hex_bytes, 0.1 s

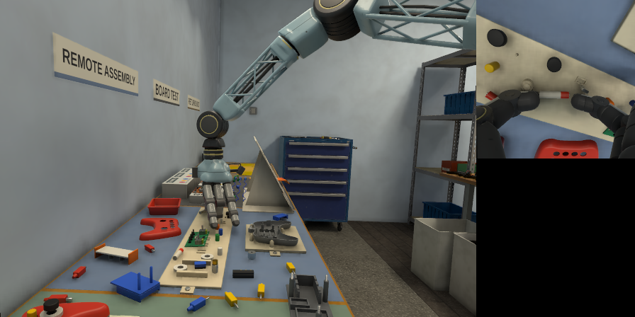R -67 285 930, 3 100 -4, 32 -5 -95, 42, tips 0 -34 158, 30 122 159, 0 32 160, -30 121 160. Camera 1103, 0 11 99, 100 -3 0

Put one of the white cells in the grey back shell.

8017FD809800800800B9480080080080080080080080080080080D7F0
